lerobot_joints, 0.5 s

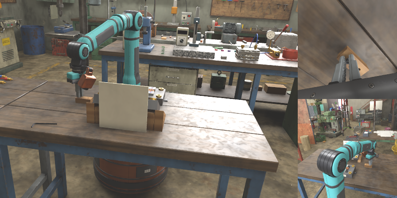R joints 5 -3 110 0 74 -75, 611 -45 40, 0 0 -100, -94 34 0, 8. Base. Camera 1677 691 524, -88 -30 -36, -34 94 5
{"j1.pos": 4.6, "j2.pos": -3.3, "j3.pos": 109.6, "j4.pos": -0.1, "j5.pos": 73.6, "j6.pos": -75.0, "grip.pos": 8, "forward.pos": 0.0, "left.pos": 0.0, "turn_left.pos": 0.0}

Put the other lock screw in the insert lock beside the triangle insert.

{"j1.pos": 4.1, "j2.pos": -5.1, "j3.pos": 106.4, "j4.pos": 0.1, "j5.pos": 78.1, "j6.pos": -75.5, "grip.pos": 0, "forward.pos": -0.1, "left.pos": -0.2, "turn_left.pos": 0.0}
